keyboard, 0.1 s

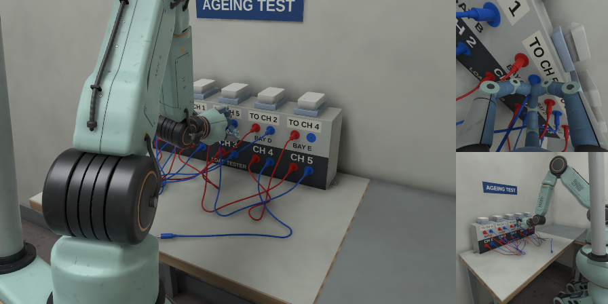R -7 396 1000, 47 31 83, 83 -47 -30, 1, tips 0 -10 132, 5 3 130, -9 6 133. Base. Camera 546, -1 43 90, 100 3 0

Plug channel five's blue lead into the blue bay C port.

> a2 f1 s4 z6
